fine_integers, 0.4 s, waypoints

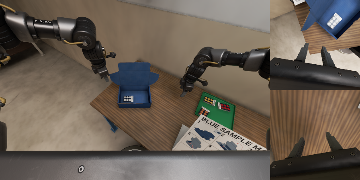R 536 -340 124, 0 0 -100, -98 22 0, 65. L 552 180 256, 17 0 -98, -89 -43 -16, 39. Base. Head 0 54. Camera 123 -1 710, 59 0 -81, 0 -100 0
53565,-33961,12393,-19615,24536,19,6526,55153,18024,25564,-25728,16174,-2224,3905,0,0,0,-12,9441

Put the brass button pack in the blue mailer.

52537,-49810,11970,-16984,26448,-62,6526,55163,18047,25537,-25727,16173,-2218,3905,-1,0,2,-37,9437
